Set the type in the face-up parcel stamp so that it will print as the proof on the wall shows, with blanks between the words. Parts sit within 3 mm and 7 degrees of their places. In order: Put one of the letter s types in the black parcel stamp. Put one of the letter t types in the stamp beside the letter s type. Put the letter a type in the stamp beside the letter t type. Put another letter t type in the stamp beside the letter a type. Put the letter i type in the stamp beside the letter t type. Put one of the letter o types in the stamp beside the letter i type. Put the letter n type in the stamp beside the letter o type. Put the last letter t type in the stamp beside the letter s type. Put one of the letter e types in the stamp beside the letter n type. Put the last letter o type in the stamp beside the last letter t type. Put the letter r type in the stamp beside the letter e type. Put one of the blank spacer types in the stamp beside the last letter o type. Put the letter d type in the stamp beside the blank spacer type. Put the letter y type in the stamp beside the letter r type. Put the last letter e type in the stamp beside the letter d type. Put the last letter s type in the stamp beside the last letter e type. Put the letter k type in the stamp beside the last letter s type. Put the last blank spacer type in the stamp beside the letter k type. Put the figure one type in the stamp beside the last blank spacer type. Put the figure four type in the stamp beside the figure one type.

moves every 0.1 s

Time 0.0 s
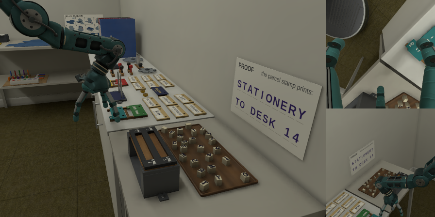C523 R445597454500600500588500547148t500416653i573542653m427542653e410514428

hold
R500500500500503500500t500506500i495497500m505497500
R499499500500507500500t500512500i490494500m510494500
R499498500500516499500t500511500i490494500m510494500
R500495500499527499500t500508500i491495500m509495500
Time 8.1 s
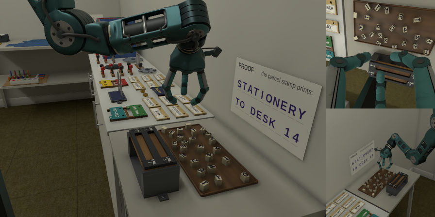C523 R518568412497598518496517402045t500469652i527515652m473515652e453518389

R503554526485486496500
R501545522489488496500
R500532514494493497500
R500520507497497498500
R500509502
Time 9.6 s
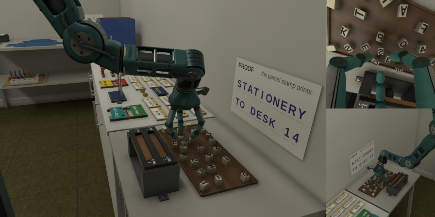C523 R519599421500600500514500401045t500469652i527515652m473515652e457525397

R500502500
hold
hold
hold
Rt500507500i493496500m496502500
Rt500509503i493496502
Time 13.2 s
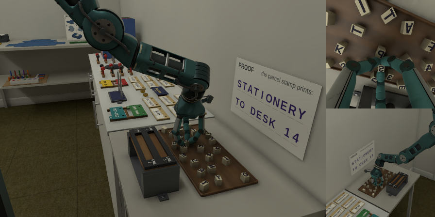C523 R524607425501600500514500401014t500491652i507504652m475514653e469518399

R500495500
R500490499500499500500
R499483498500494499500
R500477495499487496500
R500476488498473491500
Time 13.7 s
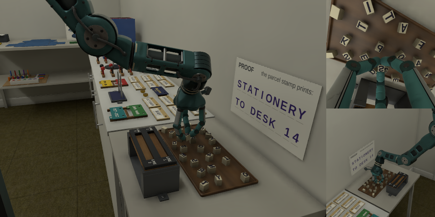C523 R524599424505600500527498404014t500491652i507504652m475514653e464521399

R501479482496460487500
R502484478492454485500
R504487476489453484500
R504488474486453484500
R505486473484454484500
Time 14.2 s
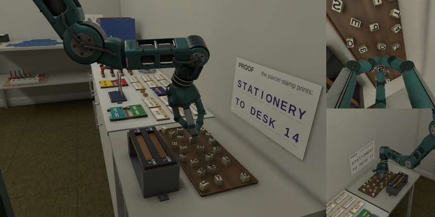C523 R527591411534594499585469456014t500491652i507504652m475514653e457525397

R503484472482454485500
R499482470481454486500
R492481469479454489500
R485482468478454493500
R475485467478454499500
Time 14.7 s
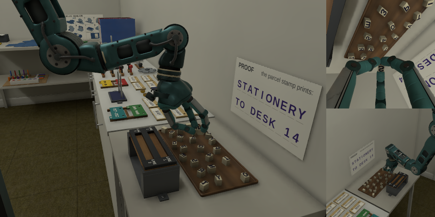C523 R523581396550586505577453543014t500491652i507504652m475514653e444531395

R466488466478454506500
R460493468480455512500
R458499471482456515500
R463507476486461514500
R471512482491468511500
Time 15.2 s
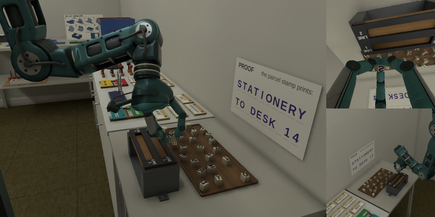C523 R503581381526596507528485595014t500491652i507504652m475514653e429535392

R484514489495480507500
R493513496498491503500
R498509499499497501500
hold
hold
hold
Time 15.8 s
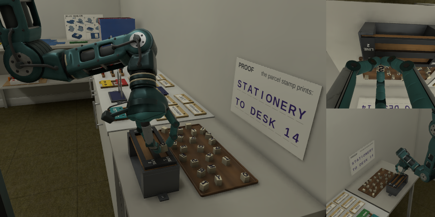C523 R500585379521597508516489598014t500491652i507504652m475514653e425535392

R500502501499501500500
R500505501497502499500
R500505501
R499503500499500500500
R499501499500500502500
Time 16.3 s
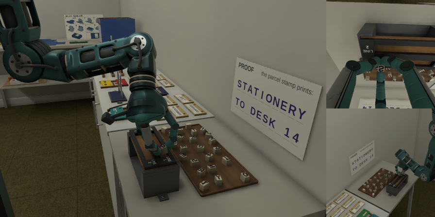C523 R500587379522598505517491598014t500491652i507504652m475514653e424535392

R499500499499500505500
R503500500496500512500
R505500501494500518500
R505501500496500514500
R504502498
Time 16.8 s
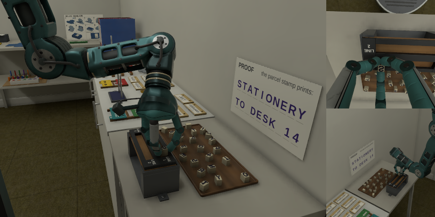C523 R500587379501600499518501598014t500491652i507504652m475514653e436533393

R501503496
R500502496
hold
R501500499
hold
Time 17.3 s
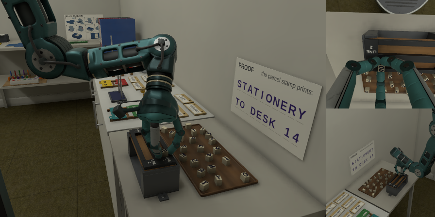C523 R501588377502600499518501598014t500491652i507504652m475514653e437533393

hold
Rt500498501i502501500m496502500
Rt500496501i503502500
Rt500495501i503502500m497502499
Rt500498500i502501500m496502499
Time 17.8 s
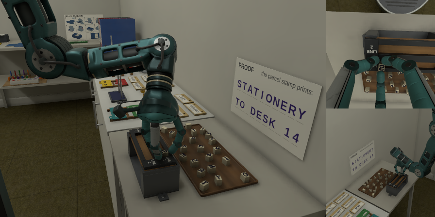C523 R501588377502600499518501598021t500487653i510506652m472516653e437533393

Rt500501500i500500501
Rt500502499m498501500
Ri499499500
Rt500501500
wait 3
R501489502500499500500
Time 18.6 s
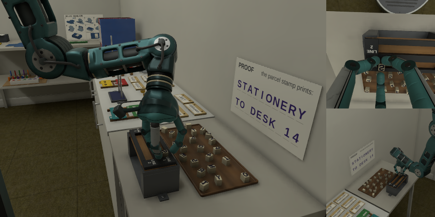C523 R501588377502600499518501598021t500489653i509505652m469518652e437533393

R503479505500497501500
R510475516499489502500
R519480528499480503500
R527492543500472504500
R531506553502467504500
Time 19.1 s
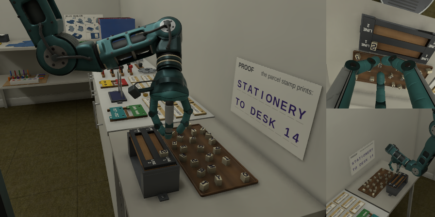C523 R508579388498600498492502600021t500489653i509505652m469518652e443531396

R530518559502464503500
R527524560502463502500
R524525561503463501500
R524522561503462500500
R522520562503462498500
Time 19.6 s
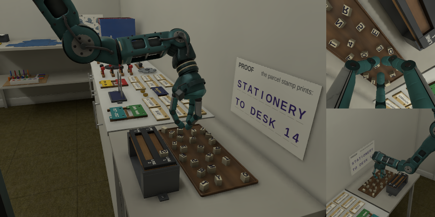C523 R522589419494600498433497574021t500489653i509505652m469518652e452526407

R520519562502464497500
R517516555502467496500
R514513546502472496500
R508511530502482497500
R504509515502491499500
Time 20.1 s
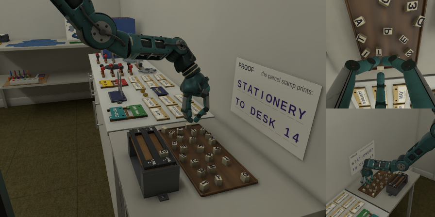C523 R529597445500600499405500530021t500489653i509505652m469518652e459520418

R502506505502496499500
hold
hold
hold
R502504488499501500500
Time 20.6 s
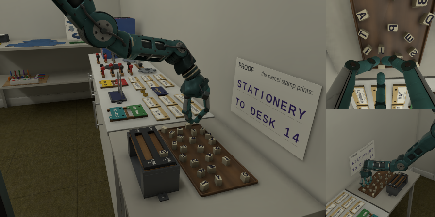C523 R530599446500600500404500526021t500489653i509505652m469518652e459520418

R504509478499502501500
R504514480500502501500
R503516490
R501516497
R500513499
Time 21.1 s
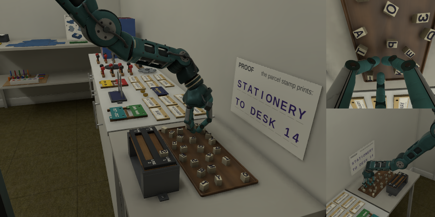C523 R532605439499600500404500528021t500489653i509505652m469518652e463518416

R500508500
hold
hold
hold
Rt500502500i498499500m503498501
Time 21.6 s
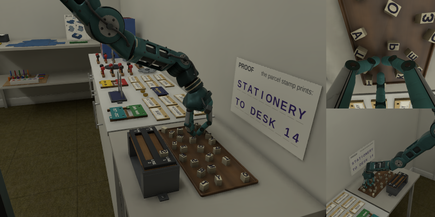C523 R532607439500600500404500528021t500489653i509505652m469518652e464517417

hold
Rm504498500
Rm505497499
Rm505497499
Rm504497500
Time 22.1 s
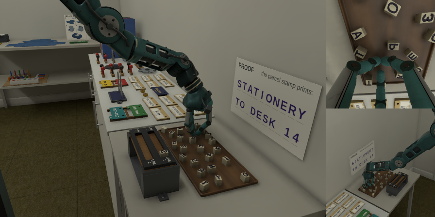C523 R532607439500600500404500528015t500491653i508505652m474515653e464517417

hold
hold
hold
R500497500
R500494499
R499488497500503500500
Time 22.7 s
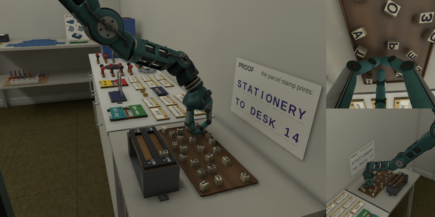C523 R532606439500600500404500528013t500491653i508505652m478513653e463518417

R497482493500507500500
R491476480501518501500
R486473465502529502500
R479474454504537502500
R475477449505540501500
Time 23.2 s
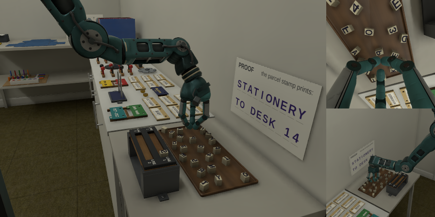C523 R526594427499600504421497562013t500491653i508505652m478513653e453526408

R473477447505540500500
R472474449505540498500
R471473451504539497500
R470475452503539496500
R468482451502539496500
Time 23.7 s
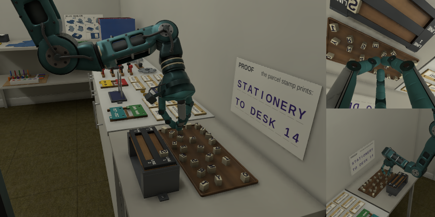C523 R512581401509599511479491597013t500491653i508505652m478513653e439532397

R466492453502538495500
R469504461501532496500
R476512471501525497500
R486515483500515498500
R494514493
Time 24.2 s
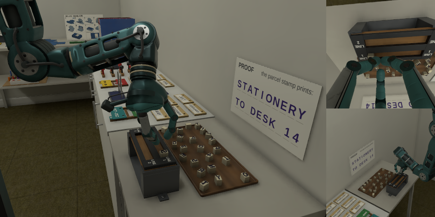C523 R499583383521598507528488595013t500491653i508505652m478513653e427535393

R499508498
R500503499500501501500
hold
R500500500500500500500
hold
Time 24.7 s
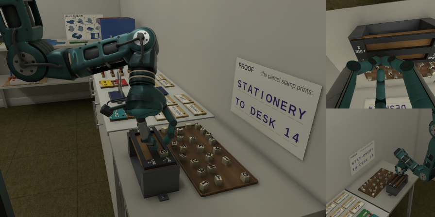C523 R498585382521598506530488595013t500491653i508505652m478513653e426535393

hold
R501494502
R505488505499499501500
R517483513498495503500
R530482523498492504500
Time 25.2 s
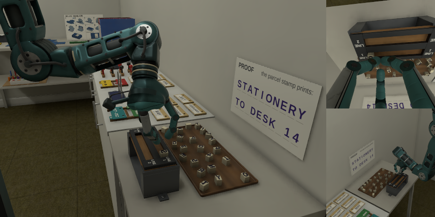C523 R501581385519598505527490596013t500491653i508505652m478513653e430534393

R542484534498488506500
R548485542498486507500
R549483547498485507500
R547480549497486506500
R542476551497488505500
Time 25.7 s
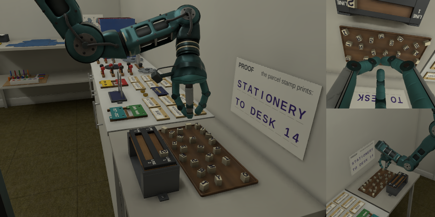C523 R524572406506600503505496600013t500491653i508505652m478513653e458524404

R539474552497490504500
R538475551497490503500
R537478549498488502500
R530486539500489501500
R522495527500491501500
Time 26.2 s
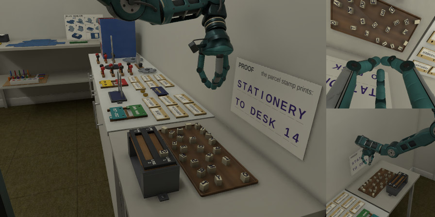C523 R543561431500600500485501599013t500491653i508505652m478513653e480501421

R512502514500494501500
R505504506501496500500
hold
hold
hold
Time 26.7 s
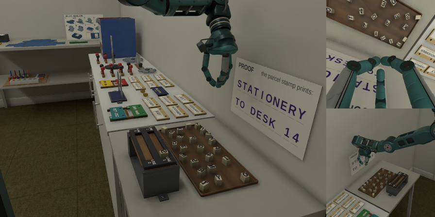C523 R546561435500600500479500598013t500491653i508505652m478513653e483494424

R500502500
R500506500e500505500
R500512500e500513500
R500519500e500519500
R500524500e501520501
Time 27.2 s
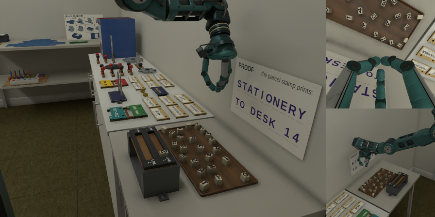C523 R546566435500600500479500598013t500491653i508505652m478513653e483499424

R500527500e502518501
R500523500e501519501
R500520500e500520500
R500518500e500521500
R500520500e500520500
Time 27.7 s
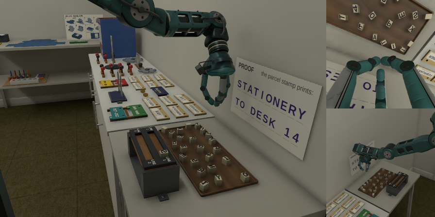C523 R546577435500600500479500598013t500491653i508505652m478513653e484509424

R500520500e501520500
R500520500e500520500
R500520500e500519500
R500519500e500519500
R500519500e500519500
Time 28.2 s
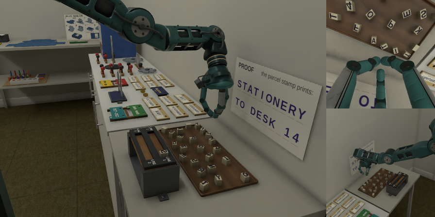C523 R546589435500600500479500598013t500491653i508505652m478513653e484519424

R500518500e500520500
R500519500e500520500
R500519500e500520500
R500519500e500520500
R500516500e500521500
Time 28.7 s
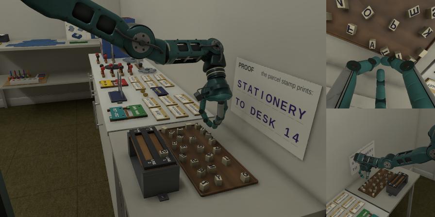C523 R546599435500600500479500598013t500491653i508505652m478513653e484529424

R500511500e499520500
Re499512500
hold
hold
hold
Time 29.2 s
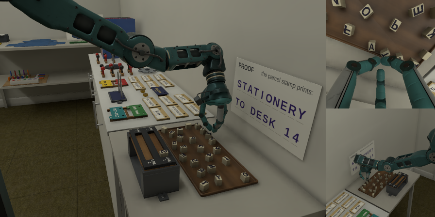C523 R546601435500600500479500598013t500491653i508505652m478513653e483534424

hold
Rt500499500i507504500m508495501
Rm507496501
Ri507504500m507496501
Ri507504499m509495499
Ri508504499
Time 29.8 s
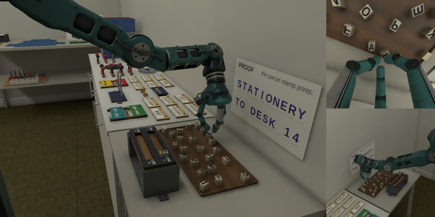C523 R546601435500600500479500598013t500490653i516509652m486508654e483534424

Ri509505500
Ri511506501m502499499
Ri509505501
Ri506504501
hold
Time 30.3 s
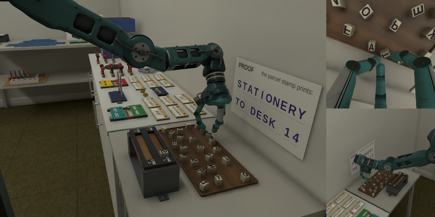C523 R546601435500600500479500598019t500490653i529517652m491505652e483534424

hold
R500506499500501500500
R500512498
R500515498499501500500
R500513499
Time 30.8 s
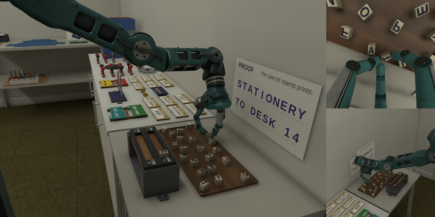C523 R546605435500600500480500598020t500490653i530517653m491505652e485532425

R500508500
hold
R500500500
hold
hold
